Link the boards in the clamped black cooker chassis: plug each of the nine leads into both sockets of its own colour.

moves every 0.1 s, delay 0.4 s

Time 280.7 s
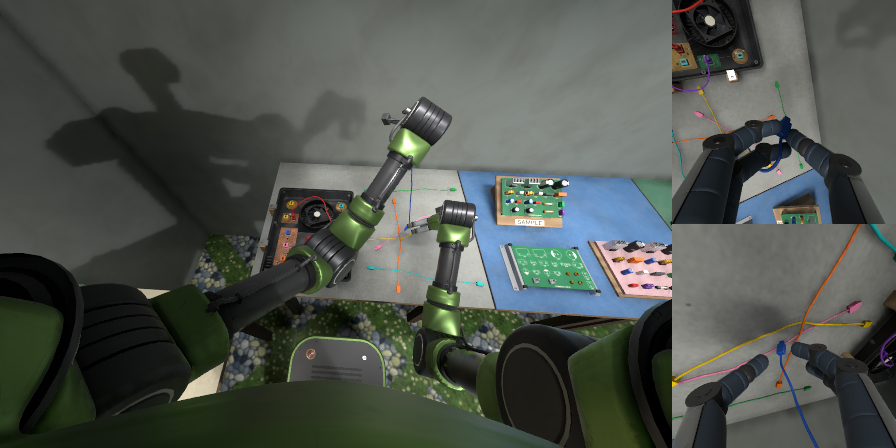C558 R576683359460586531410469470032t500474645i512516647m488531646e562653256 L549620390493594534535470589000t500510646i512489644m488501638e497620301

R495502505
R498500501
hold
hold
hold
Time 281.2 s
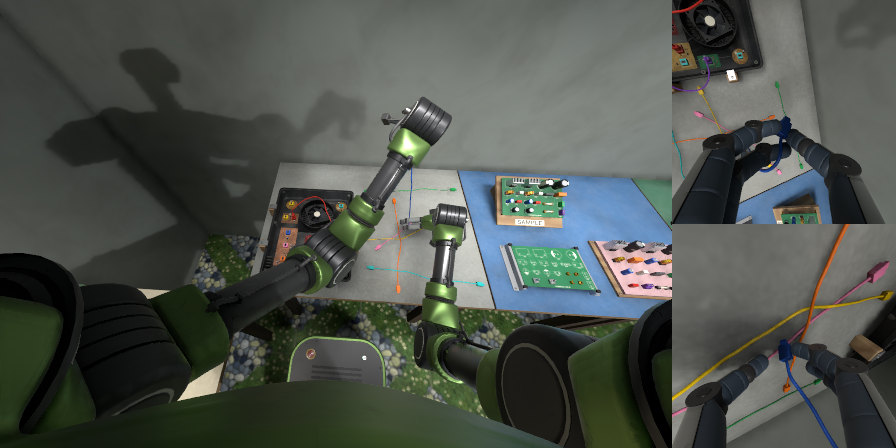C558 R572692367453580537412458479032t500474645i512516647m488531646e562653259 L549620390493594534535470589000t500510646i512489644m488501638e497620301

hold
hold
hold
hold
Rt500519499i500481492m500486501
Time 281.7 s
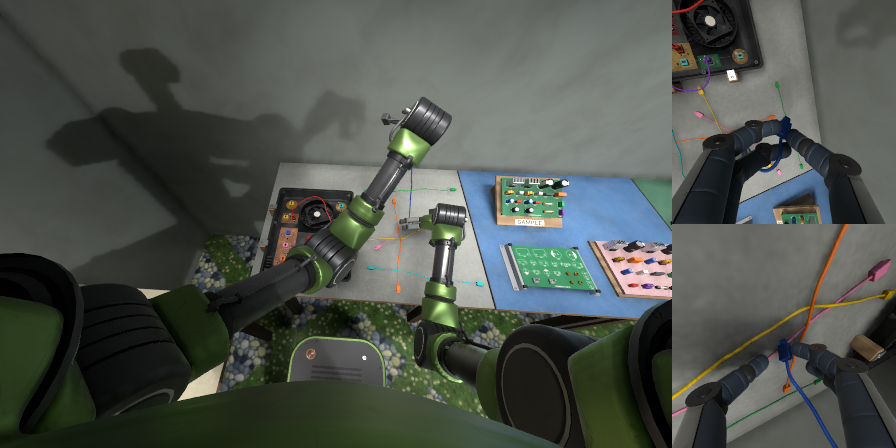C558 R572692367453580537412458479032t500474645i512516647m488531646e562653259 L549620390493594534535470589000t500510646i512489644m488501638e497620301

Rt500521497i500478489m500478494
Rt500521496i500479489m500477493
Rt500523492i500479487m500478491
Rt500524491m500482493
hold
Ri500476486
Rt500520492m500494498
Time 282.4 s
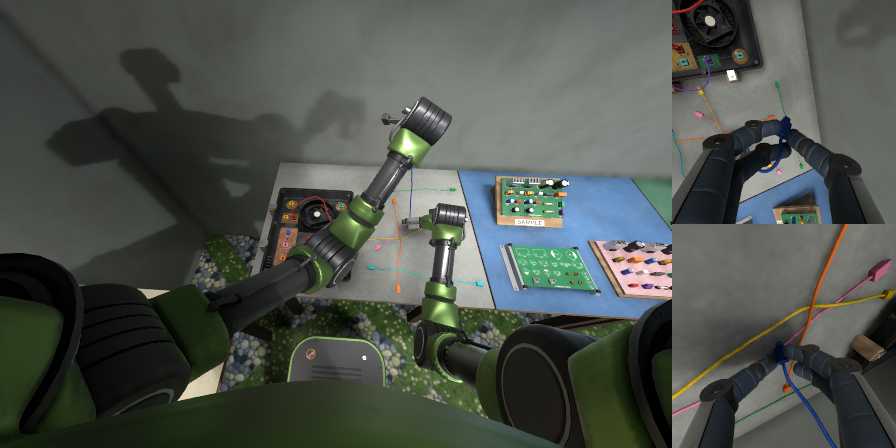C558 R572692367453580537412458479008t500486646i512508644m488513643e562653259 L549620390493594534535470589000t500510646i512489644m488501638e497620301

hold
hold
hold
R496485498 L488500497
R491470496 L477500495
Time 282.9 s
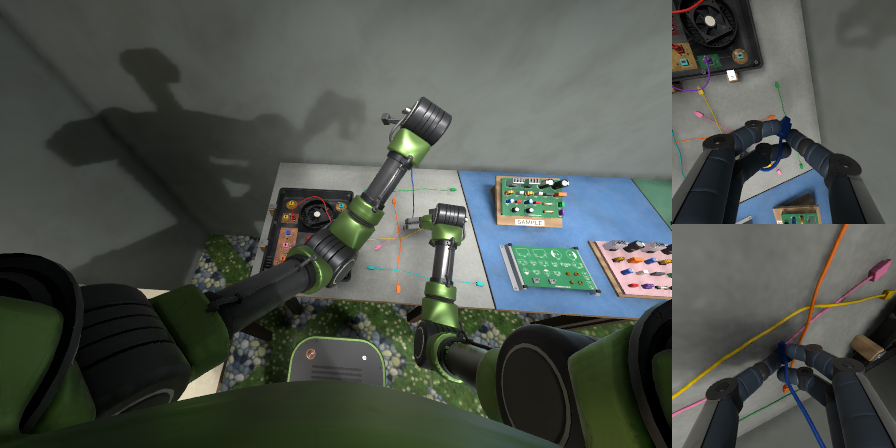C558 R572692367453580537412458479000t500489646i512510644m488499638e562653259 L549620390493594534535470589000t500510646i512489644m488501638e497620301

R484450493501498499500 L461501492499499498500
R478436490502496499500 L450500490499497496500
R472430488503493498500 L443501488497494494500
R466430485503490498500 L442501488496491492500
R458435482503488497500 L442502488494489489500
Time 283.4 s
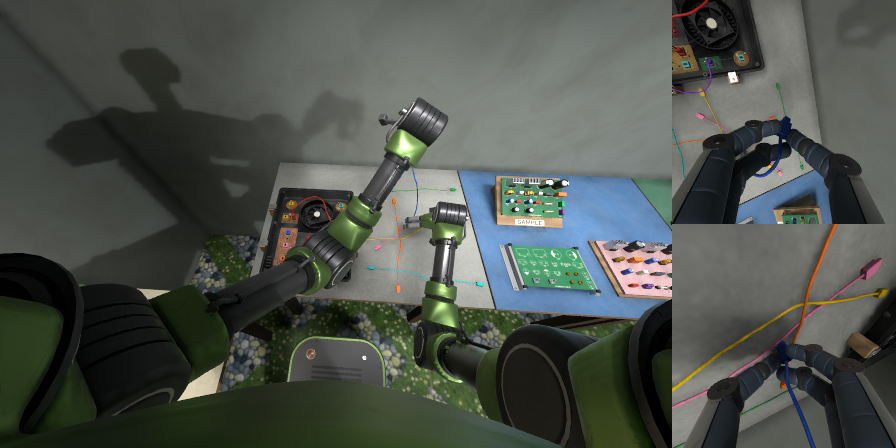C558 R572690367453580537412458479000t500489647i512510644m488499639e562653259 L547620389493594534535470589000t500510646i512489644m488501638e496621301

R451442478504486497500 L442503489493487488500
R443451475504485497500 L441505489493486487500
R437459472505484497500 L441506488492486486500
R433466471505483497500 L441509488492485485500
R431471471505483496500 L442510488491484484500
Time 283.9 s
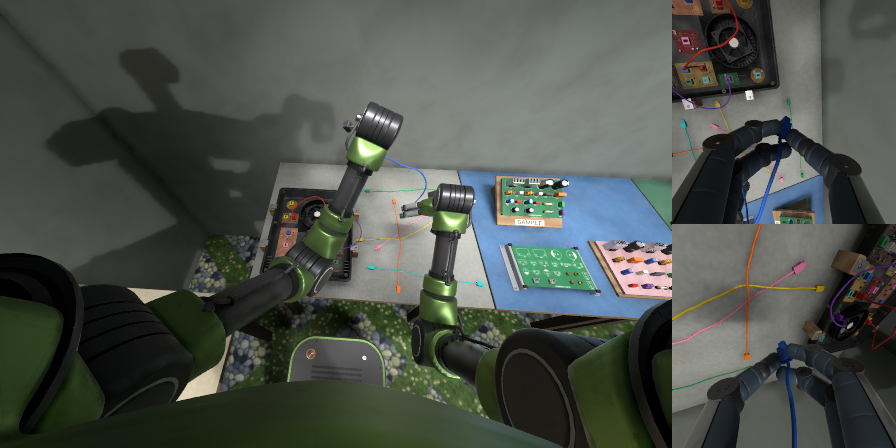C558 R560661362452580535413462468000t500489647i512510644m488498638e561652262 L525621385500595530524471593000t500510646i512489644m488501638e484631299

R429475474505483496500 L443513489491484484500
R427477477505483497500 L443514489492484484500
R425481483505483497500 L444517489492484484500
R425488489505484497500 L444519488492484484500
R434510495504485497500 L446521489492484484500
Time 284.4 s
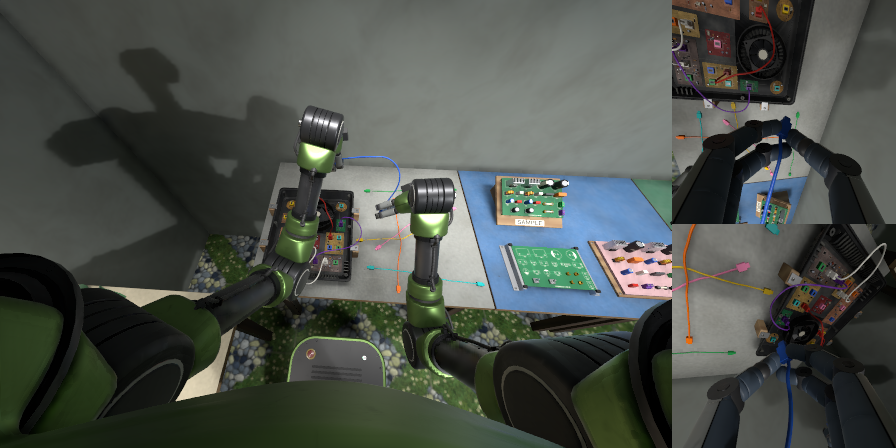C558 R534644351449581530421470447000t500489647i512510644m488498638e556652262 L500624380515597521498479598000t500510646i512489644m488501638e469637297

R447534499504486497500 L446523489492485485500
R469557500504488498500 L447524489493486487500
R488570499504490499500 L448525488493487488500
R503577498503493499500 L449525488494489489500
R511576498 L450525489495490490500
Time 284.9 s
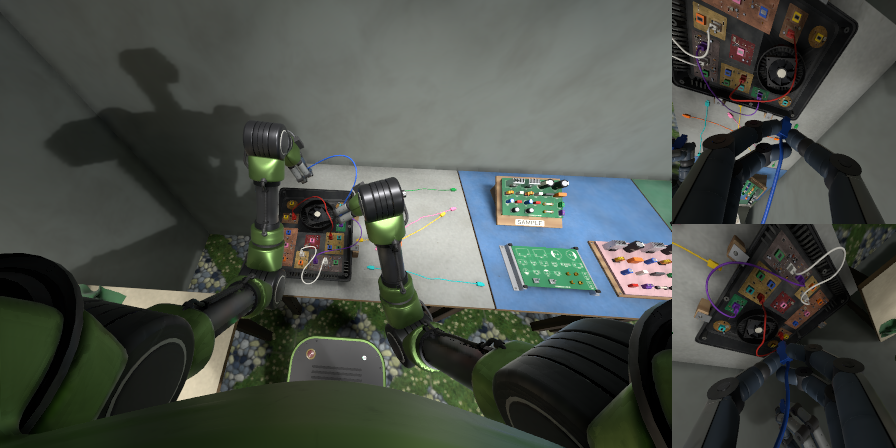C558 R503638344448582523434478428000t500489647i512510644m488498638e547651265 L477632376534593515471495596000t500510646i512489644m488501638e455644291

R511565498501498500500 L454523490497493494500
R508549498 L459521491498496497500
R505533499 L467516493
R504522499 L476512494
R502512499 L486506496500500500500
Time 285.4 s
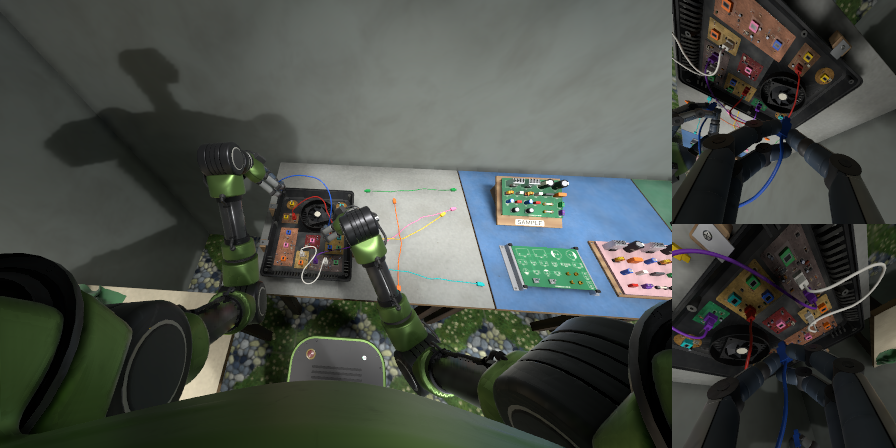C558 R496662344447583519444483419000t500489647i512510644m488498638e553654251 L457641372547587514456509589000t500510646i512489644m488501638e444648282

hold
R501501499
hold
hold
hold
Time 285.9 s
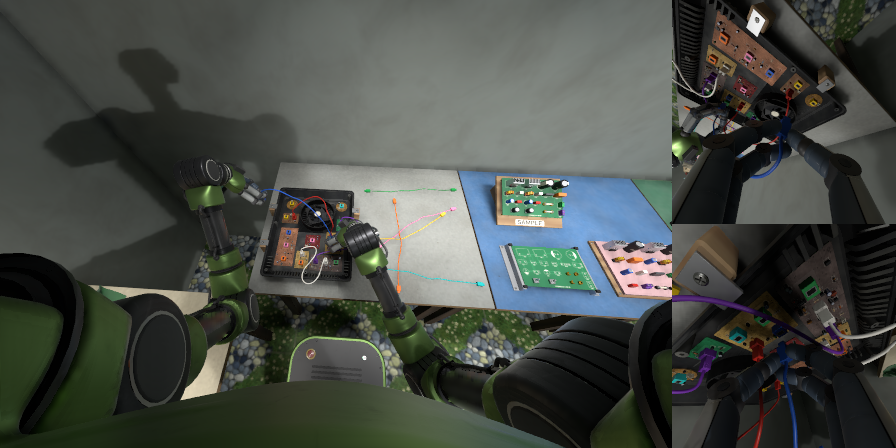C558 R498681344447583519445484418000t500489647i512510644m488498638e557655245 L442649369551585514452514587000t500510646i512489644m488501638e441650277

hold
R501500499 L502499499
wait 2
R501499499
hold
R501499499
hold
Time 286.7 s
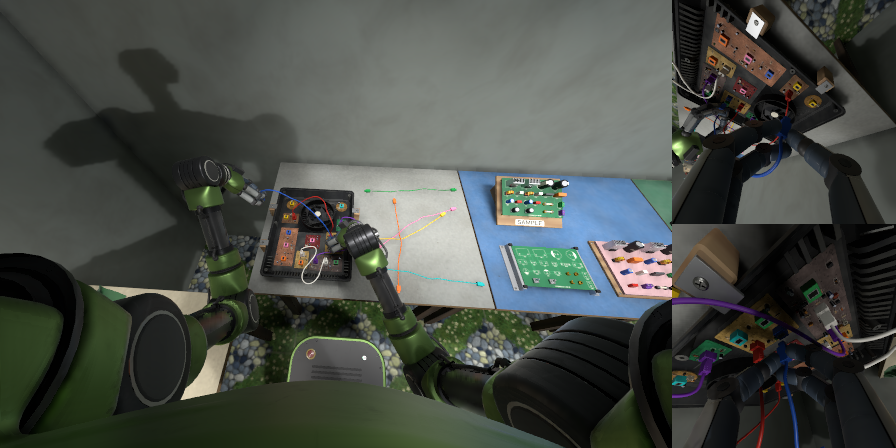C558 R498681344447582519445484418000t500489647i512510644m488498638e557655245 L442649369551585514452514587000t500510646i512489644m488501638e440650277

R500502499
R498506499499501499500
R496509499499502499500
R496508500499503499500
R497506500500505500500
R498504499500507500500
R499503498500509500500
R500502498500510500500
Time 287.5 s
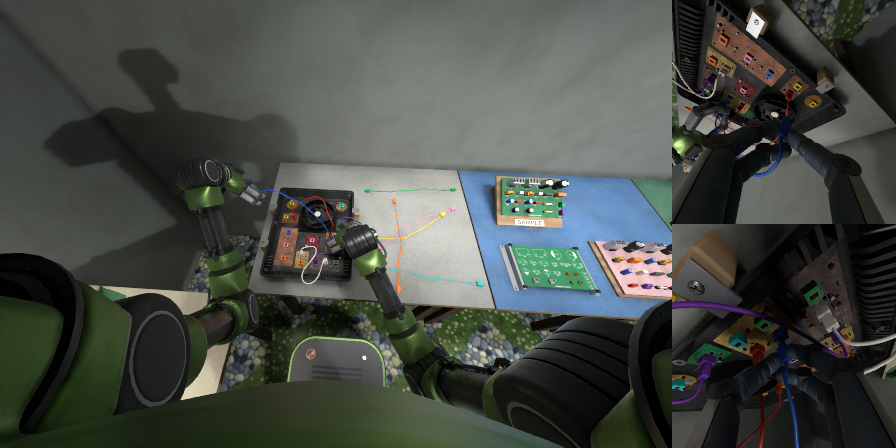C558 R498683344448583519444483419000t500489647i512510644m488498638e557655245 L442649369551585515452514587000t500510646i512489644m488501638e440650277

R501502499500504500500
R501503499500493500500
R501503500500484500500
R501503501500479500500
R501504500500486500500
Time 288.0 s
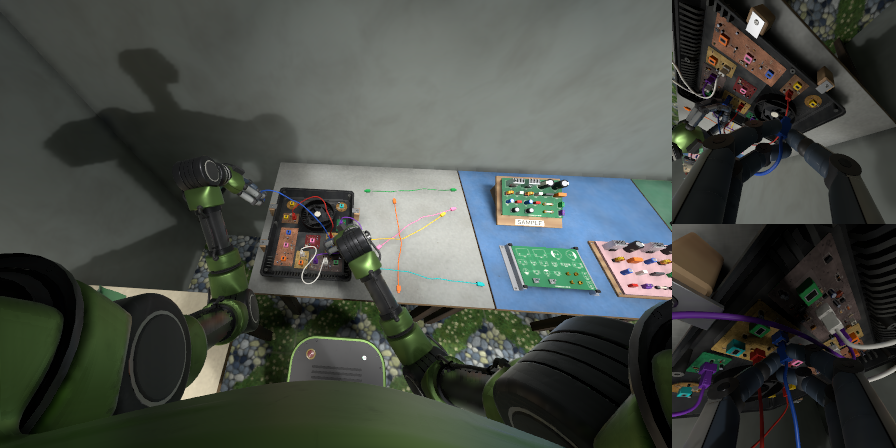C558 R497685344450583524436483425000t500490647i512510644m488498638e557655245 L442649369551585515452514587000t500510646i512489644m488501638e440650277

R501505499500500500500
R501507498500509500500
R501508498500509500500
R501510498
R500511498500500499500
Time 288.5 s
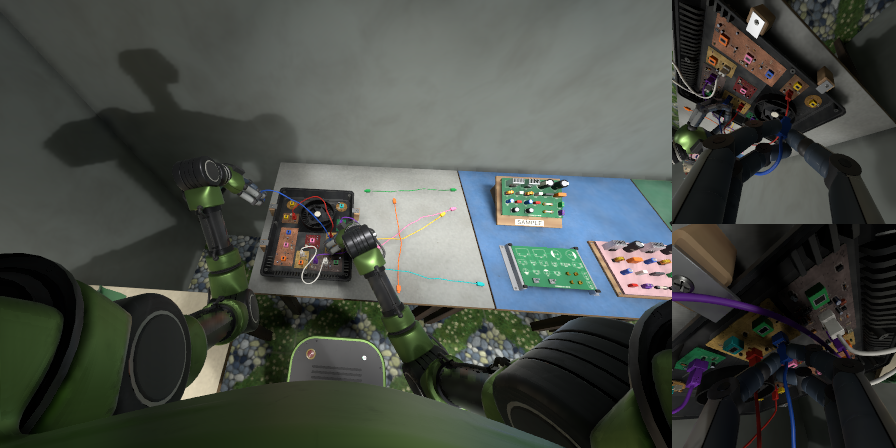C558 R497685344447583516448483416000t500490647i512511644m488498638e556655246 L442649369551585515452514587000t500510646i512489644m488501638e440650278

R500512499500498499500
R500511499
R501511499
R501511498
R501508498m500495497
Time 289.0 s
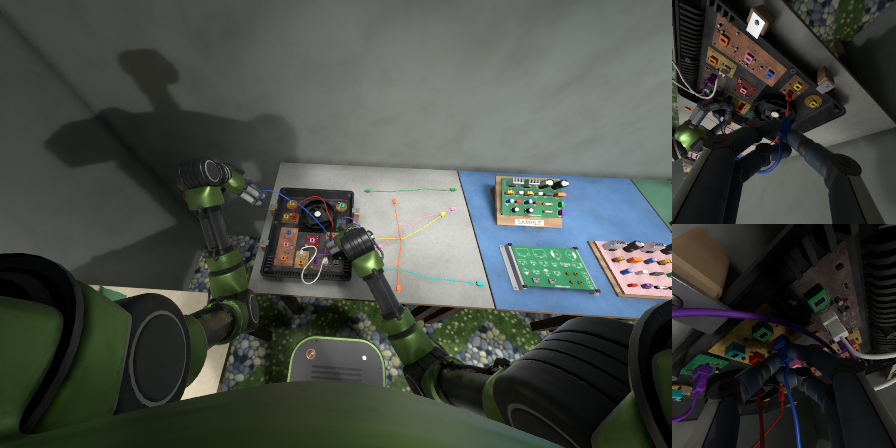C558 R497687345448583520443483420000t500490647i512511644m488498638e557655245 L442649369551585515452514587000t500510646i512489644m488501638e440650278

R501504498m500492495
R501501498m500489493
Rm500492494
Rm500496497
Rm500497498
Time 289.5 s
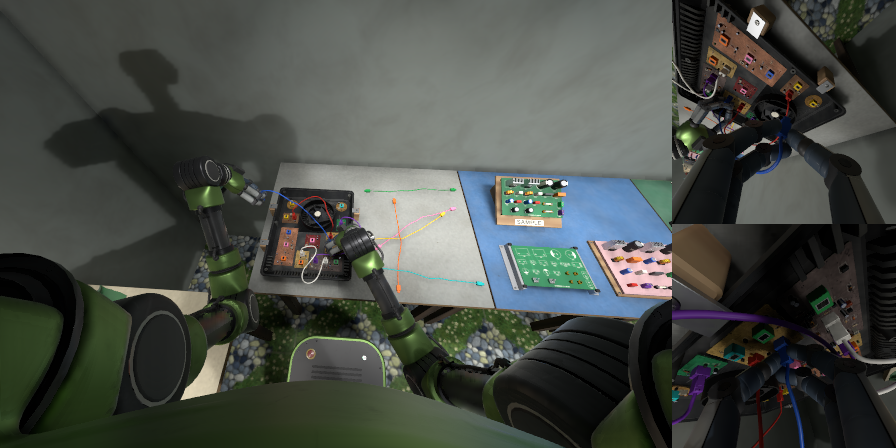C558 R497687345447583520444484419000t500491647i512511644m488498638e557655245 L442649369551585515452514587000t500510646i512489644m488501638e440650278

hold
hold
hold
R501500499
R501498499
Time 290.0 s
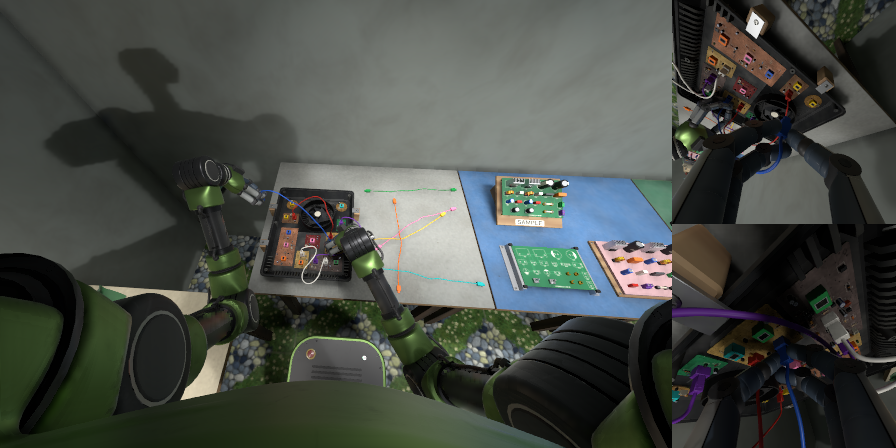C558 R497687344448583519444484419000t500490647i512511644m488497637e557655245 L442649369551585515452514587000t500510646i512489644m488501638e440650277

R501497499
R501496499
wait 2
Rt500502498i500494496m500508507
Rt500484499i500512499m500521509
Rt500487496i500510497
Rt500489495i500510497m500517503
Rt500494499i500505501m500517501
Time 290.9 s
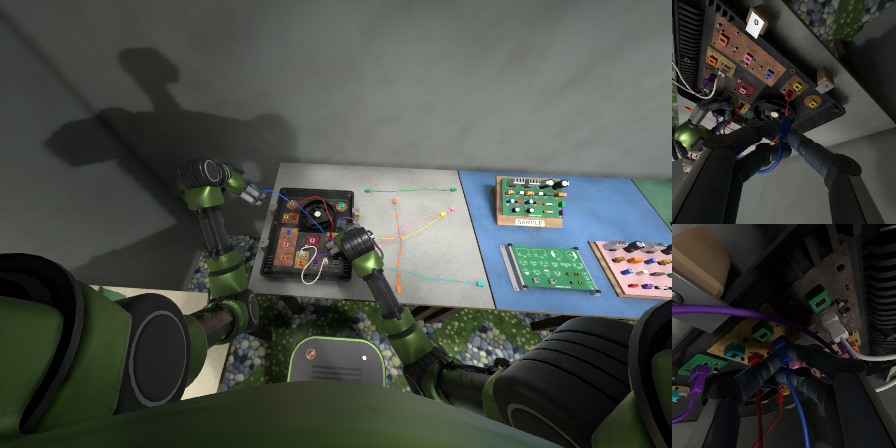C558 R497686344448583519444484419000t500490647i512511644m488497638e557655244 L442649368551585514452514587000t500510646i512489644m488501638e440650277

Rt500500502i500499504m500515501
R500500499t500502503i500494504
Ri500495503
hold
Rt500501500i500499501
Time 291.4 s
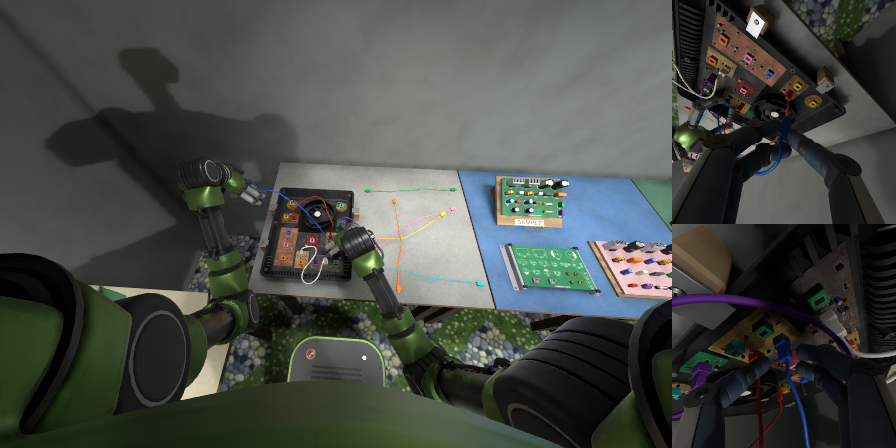C558 R497686344448583519444484419029t500476643i512522642m488522646e557655245 L442649369551585515452514587000t500510646i512489644m488501638e440650277

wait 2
R509488499
R518475500 L501500498
R528457502 L501502496
R534444503 L501505493
R537435504 L502512488500500499500
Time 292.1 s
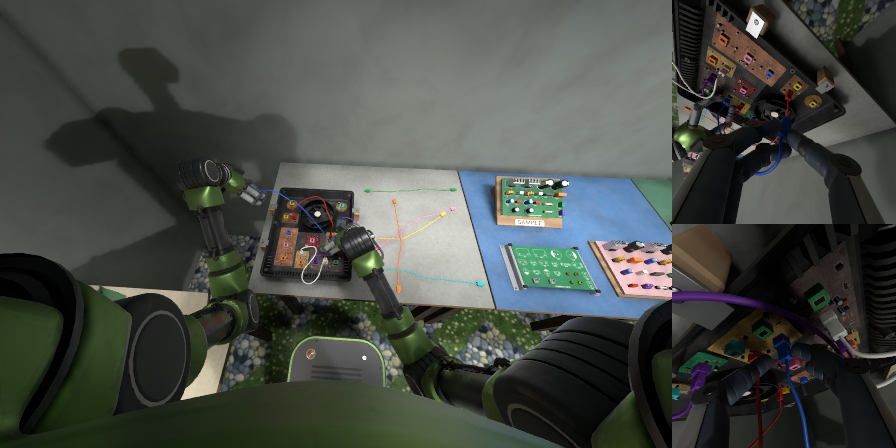C558 R497686344448583519444484419028t500479646i512517646m488531647e557655245 L442649369551585514452514587000t500510646i512489644m488501638e440650277

R538431504 L503518484500500498500
R538430505499499498500 L505522483500500496500
R538430504498499495500 L507525485500500496500
R540432503497498492500 L510526488500499495500
R544437499496498489500 L512526491500499495500
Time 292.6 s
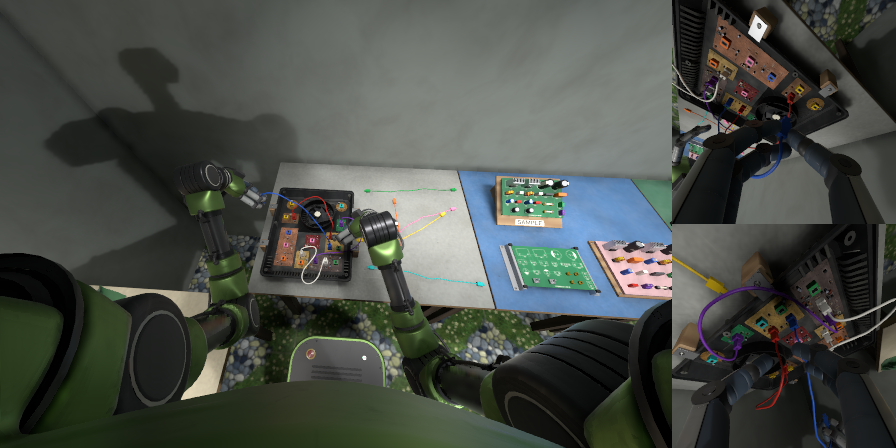C558 R509665346448583519444484419028t500479646i512517646m488531647e556654247 L442652366551585514452514587000t500510646i512489644m488501638e441650275

R552454490495497485500 L514526493500499495500
R558475479495497483500 L515526494500500496500
R558503469495497482500 L516525495500500497500
R554525463494497482500 L516524496500500497500
R549541461494496481500 L514521497
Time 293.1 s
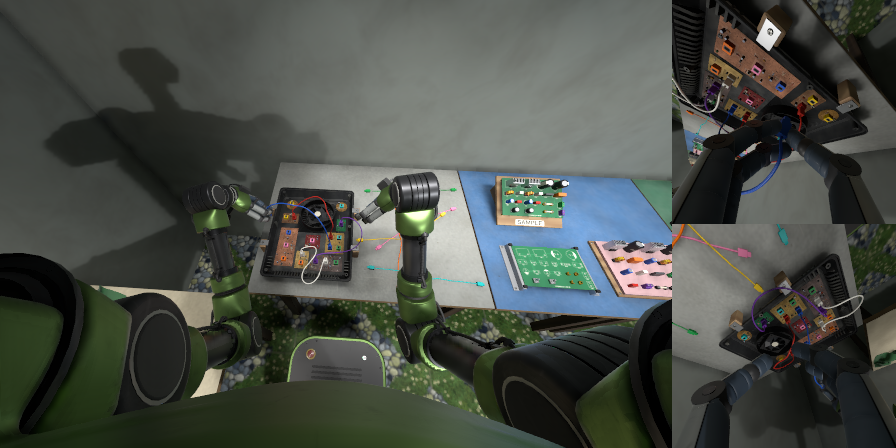C558 R527637347455588516444486418028t500479646i512517646m488531647e553651266 L446663361557581515453517586000t500510646i512489644m488501638e444653264

R546548461494496481500 L511519498
R544551461495497483500 L508517499
R543551461495497484500 L507516499
R539547463496498487500 L506514499
R535542467497498490500 L505512499
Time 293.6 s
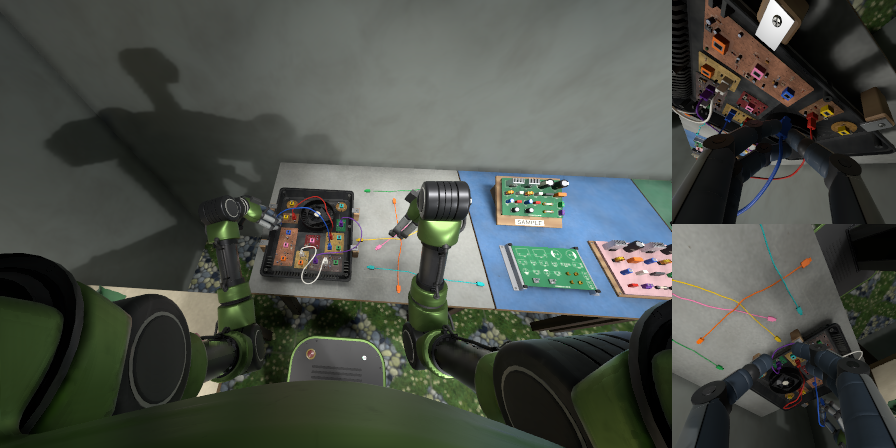C558 R550643334479598507446494416028t500479646i512517646m488531647e557652262 L452673360560579515454520586000t500510646i512489644m488501638e446654258

R528533473 L503509499
R521524480 L502507499
R512514488
hold
L501500499
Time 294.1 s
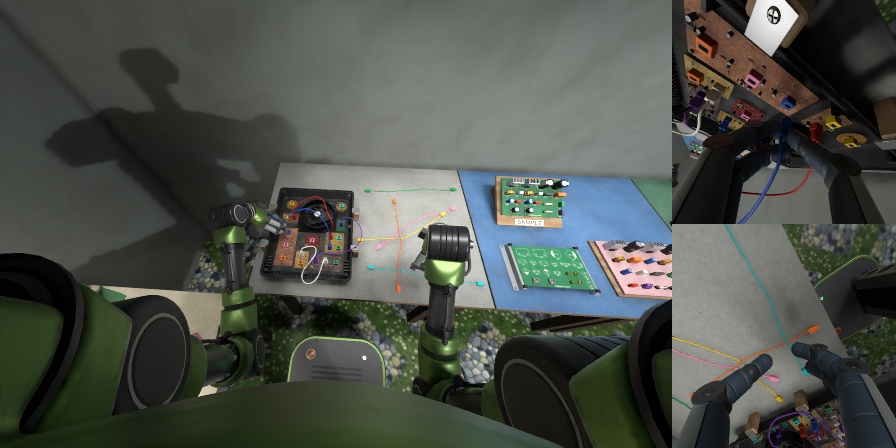C558 R568663319498600500449499414028t500479646i512517646m488531647e558654233 L455680360560578515453520586000t500510646i512489644m488501638e447654255

hold
hold
hold
Rt500485492i500519490m500505488 L502503500498501502500
Rt500488484i500515485m500501484 L503507500496501503500
Ri500514486 L504508500496503503500
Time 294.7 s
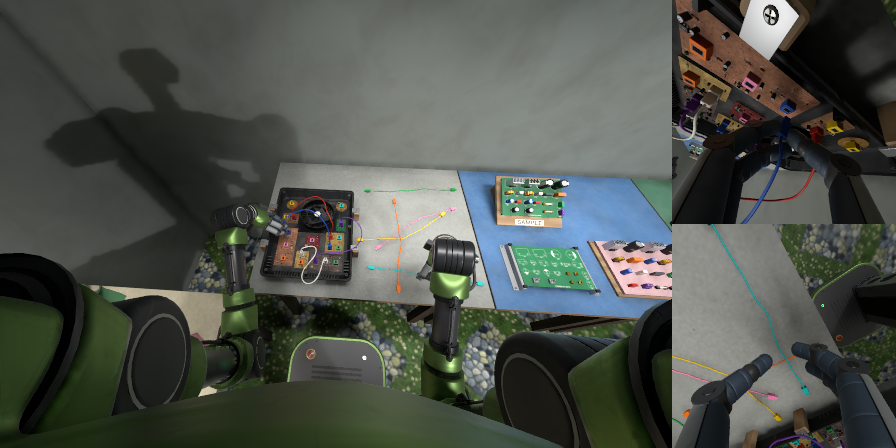C558 R572668315499600500449500414028t500479646i512517646m488531647e557653224 L455681360560578515453520586000t500510646i512489644m488501638e447654255

Rt500501490i500501492m500495493 L504507500498504502500
Rt500508496i500494497m500491497 L503504500499506501500
Rt500510499i500491499m500494499 L502503500500508500500
Rt500506499i500494499m500494499 L501503500500509500500
Rt500505500i500494500m500495500 L500503500500508500500
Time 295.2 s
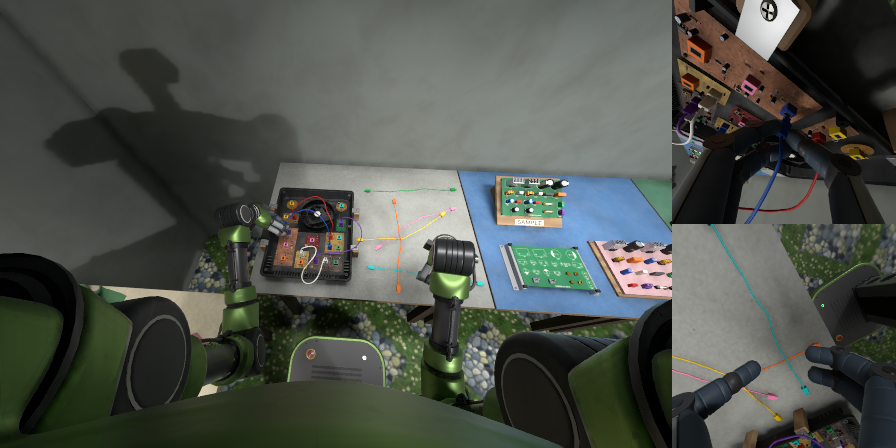C558 R572668315499600500449500414045t500468633i512529634m488531633e557653224 L456683360558580511454521586000t500510646i512489644m488501638e447654256

Rt500505497i500496498m500495498 L500502499500499500500
Rt500503500i500497500m500497500 L499502498500489500500
Rt500505498i500496499m500496499 L500502497500481500500
Rt500510495i500492497m500493497 L500503497501481500500
Rt500499501i500500501m500500501 L500504498500493500500
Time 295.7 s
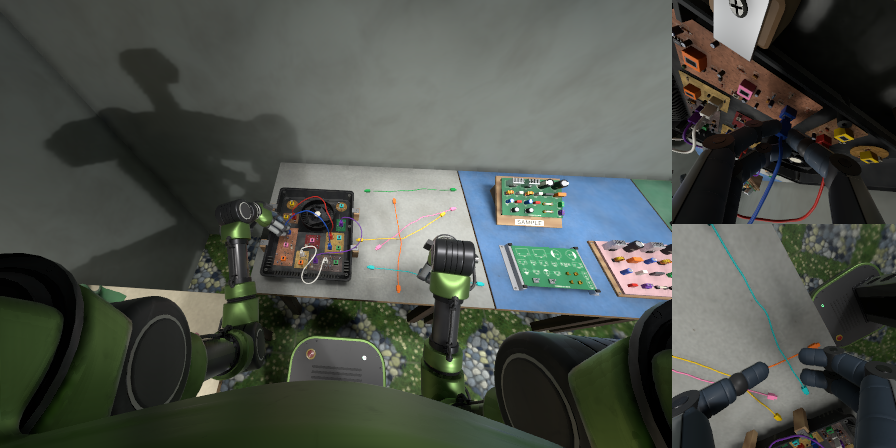C558 R572668315499600500449500414027t500477629i512521631m488522631e557653224 L457685360559581504464522591000t500510646i512489644m488501638e446654259

L500505499500506500500
L500507500500510500500
R500500500 L501509499
Ri500501500m500501500 L501510499500502500500
L501511498499499500500
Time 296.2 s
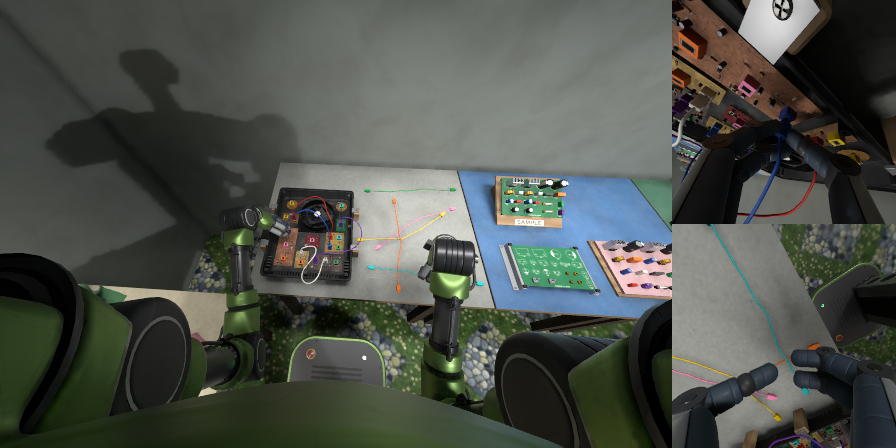C558 R572668316499600500449500414015t500484627i512516629m488517629e557653225 L456685361557581514449521583000t500509646i512489644m488501638e447655254

L501512498499498500500
L500511498
hold
hold
L501505498
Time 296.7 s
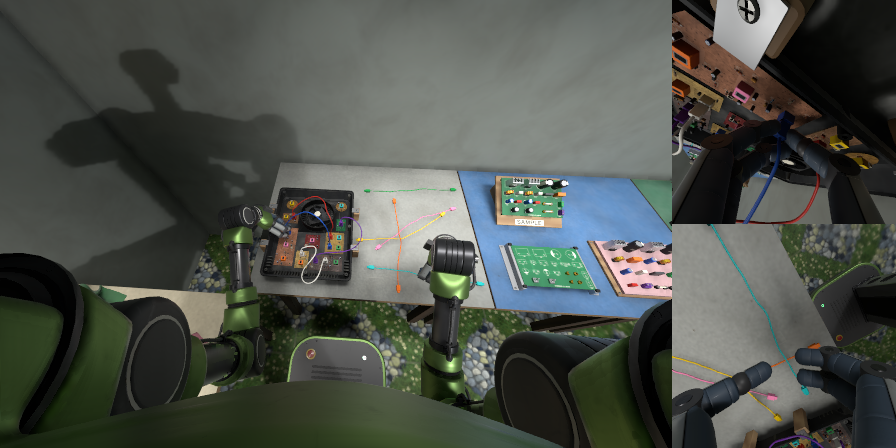C558 R572668316499600500449500414022t500480629i512519631m488519631e557653225 L456687361558581511455521587000t500509646i512488644m488501638e447654256

L501501498
L501500498
hold
hold
hold
hold
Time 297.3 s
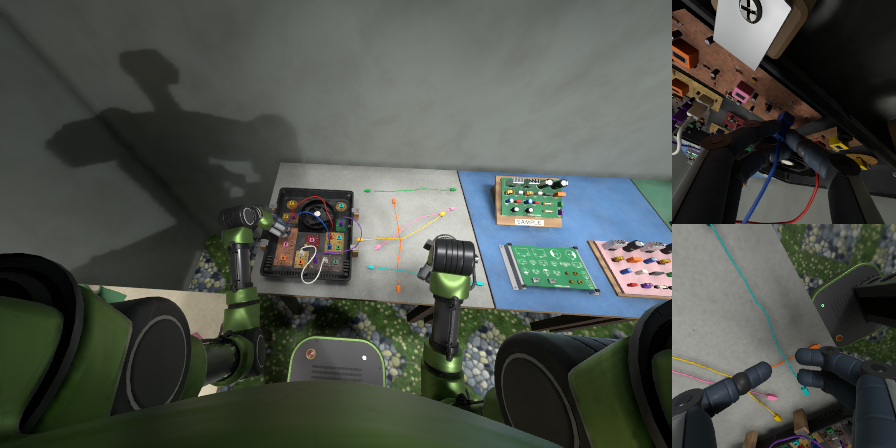C558 R572668316499600500449500414023t500480629i512519631m488519631e557653225 L456687361558581511454522586000t500508646i512488643m488501638e447654256

L500499498
L500498498
L500497498
hold
L500497498
hold
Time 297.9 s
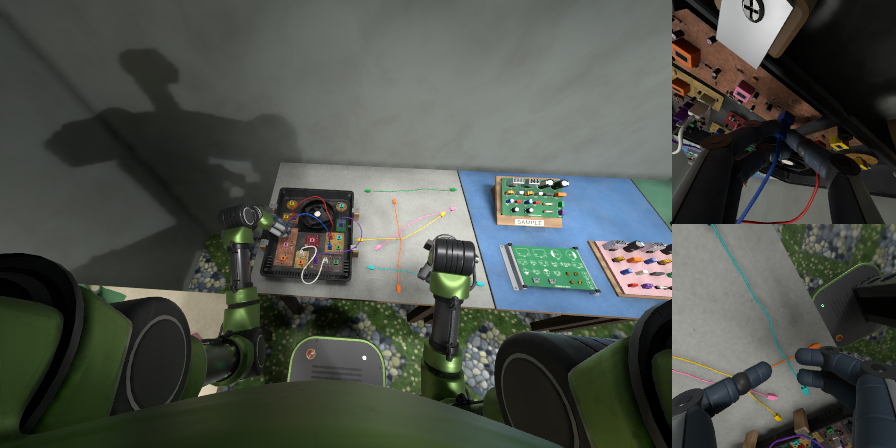C558 R572668315499600500449500414023t500480629i512519631m488519631e557653224 L457687360558581511454522586000t500509646i512488644m488501638e447654256

L500497499
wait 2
L500500499
L500503499
L500505499
L500506499
L500503498
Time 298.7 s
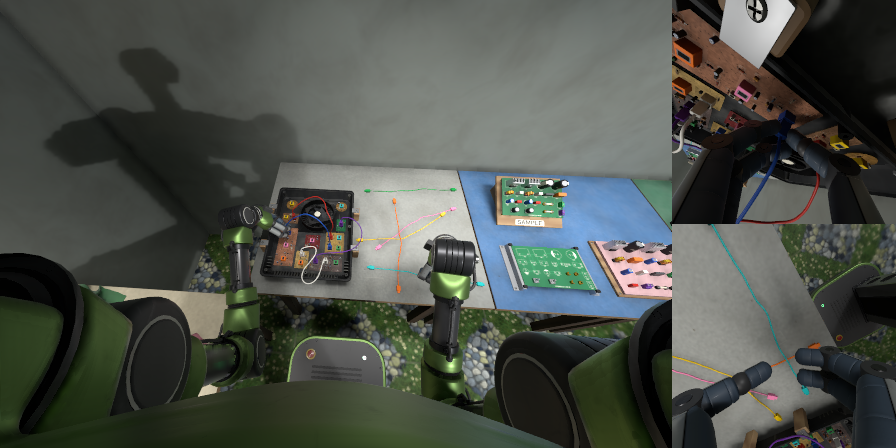C558 R572668315499600500449500414023t500480629i512519631m488519631e557653224 L457686360558581510454522586000t500509646i512488644m488502638e447654255

L500500498
hold
hold
hold
hold
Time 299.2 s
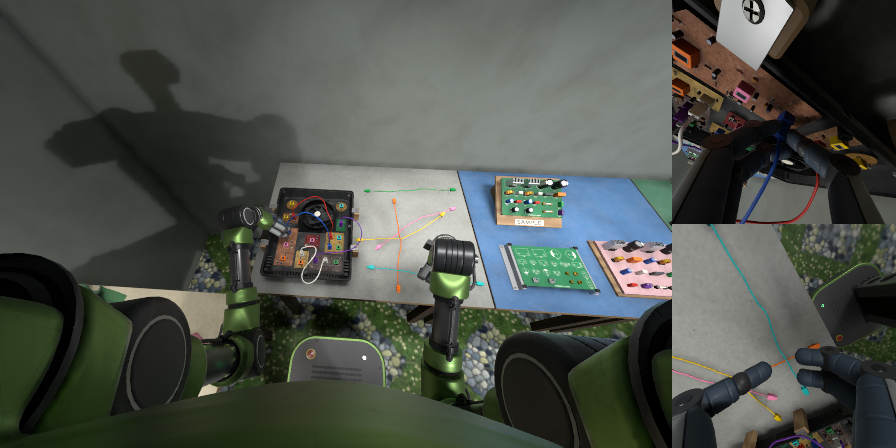C558 R572668316499600500449500414023t500480629i512519631m488519631e557653224 L456687361558581511454522586000t500509646i512488644m488502638e447654256

Lt500513500i500490500m500481509
Lt500514497i500489498m500479508
Lt500512495i500490497m500479507
Lt500513498i500492500m500482503
Lt500503501i500500503m500485501
Lt500499503i500505504
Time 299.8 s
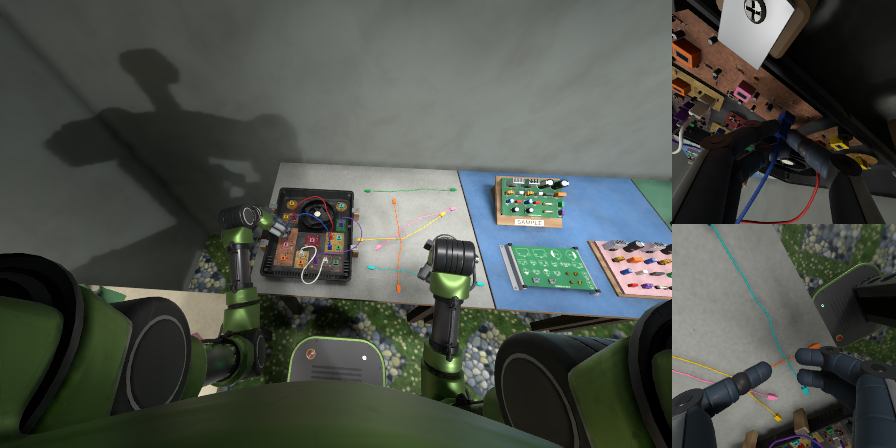C558 R572668315499600500449500414023t500480629i512519631m488519631e557653224 L457687360558581511454522586004t500512646i512487643m488496642e447654256

Li500506503
Li500505502m500497500
hold
hold
Lt500499500
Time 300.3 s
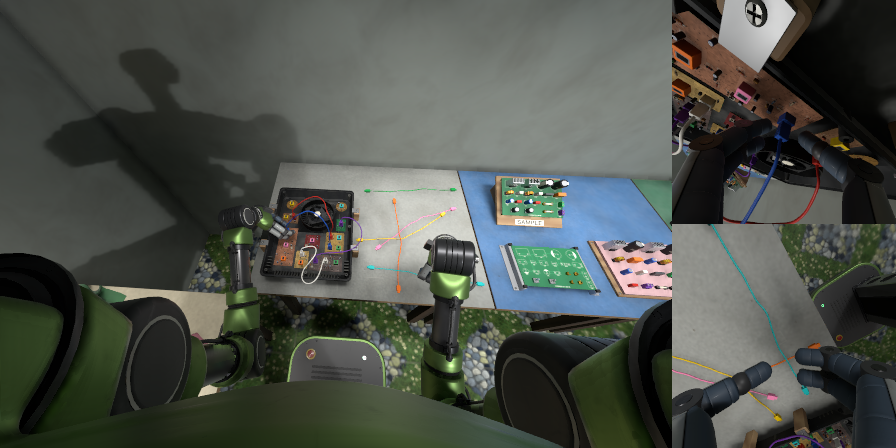C558 R572668315499600500449500414023t500480629i512519631m488519631e557653224 L457687360558581511454522586030t500523645i512480645m488471646e447654255

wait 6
L492486500
L486471501
L484449501
L488432500
L494421499
L498418499
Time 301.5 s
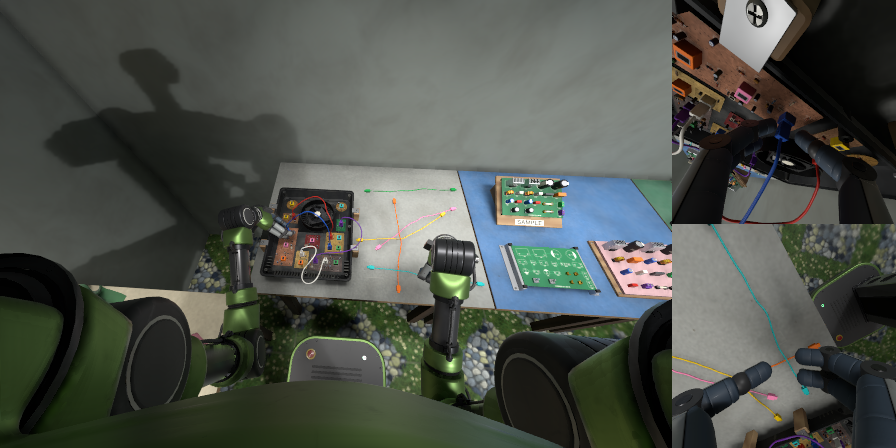C558 R572668315499600500449500414023t500480629i512519631m488519631e557653224 L456686360558581510454522586027t500521645i512484646m488469646e447654256

L500423499
L500431499
L500445499
L500459499
L500476498
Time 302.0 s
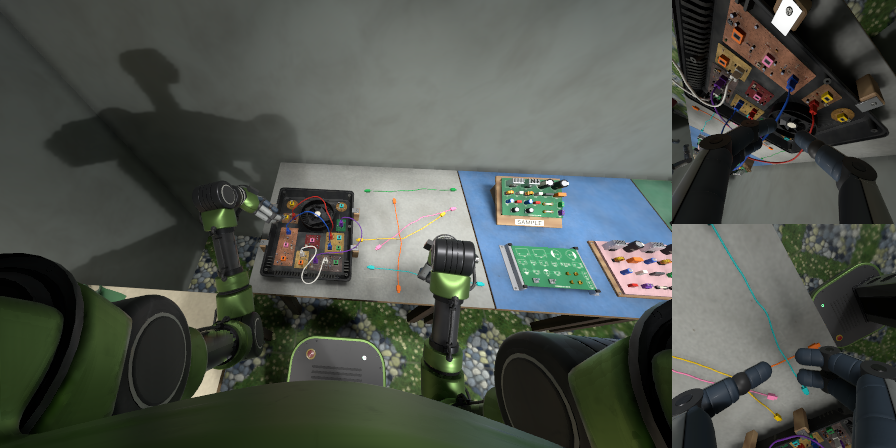C558 R572668315499600500449500414023t500480629i512519631m488519631e557653224 L452659361558581511453522586027t500521645i512484646m488469646e444653266

L500488498
hold
hold
hold
B500499500
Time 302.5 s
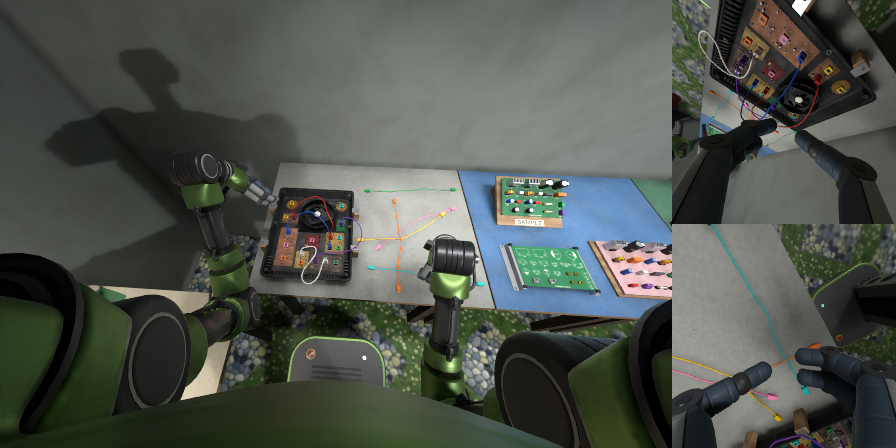C558 R572668315499600500449500414023t500480629i512519631m488519631e557653224 L451637360558581511454522586027t500521645i512484646m488469646e441649280

B500493500
B500481499
B500466499
B500454499
B500446499
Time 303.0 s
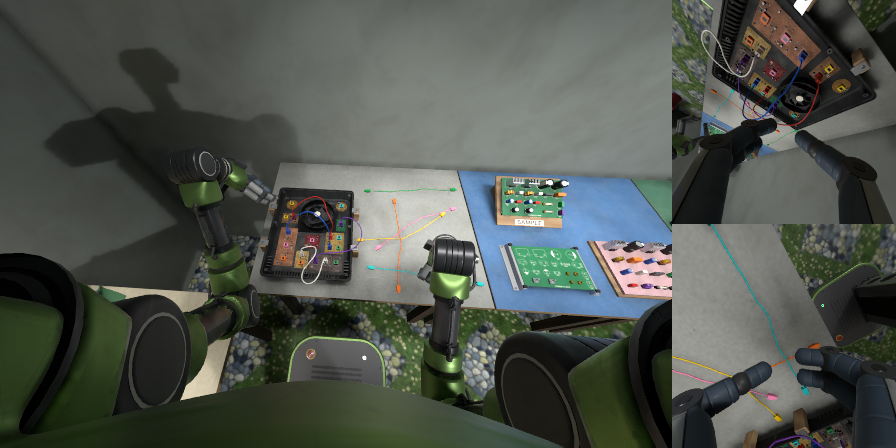C558 R572668315499600500449500414023t500480629i512519631m488519631e557653224 L451636360558581511454522586027t500521645i512484646m488469646e441649280

B500441498
B500439498
B500442499
B500448499
B500456499
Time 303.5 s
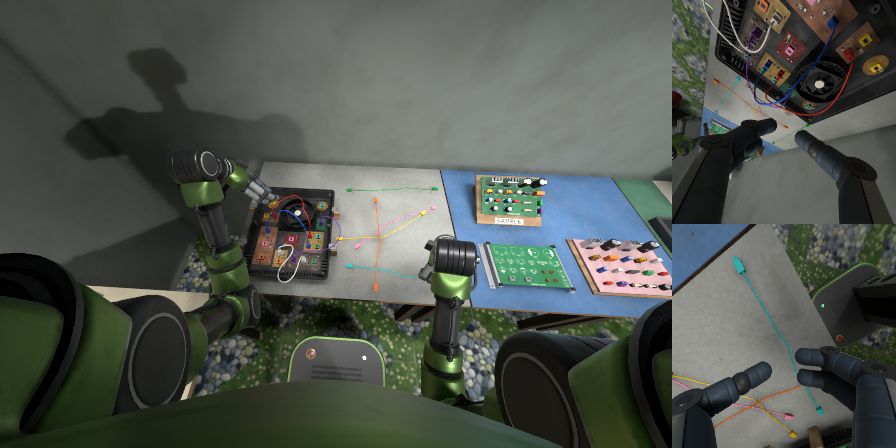C558 R572668315499600500449500414023t500480629i512519631m488520631e554653224 L452636360558581511454522586027t500521645i512484646m488469646e438649281

B500467499
B500480499
R496498499500500499500
R496498499
hold
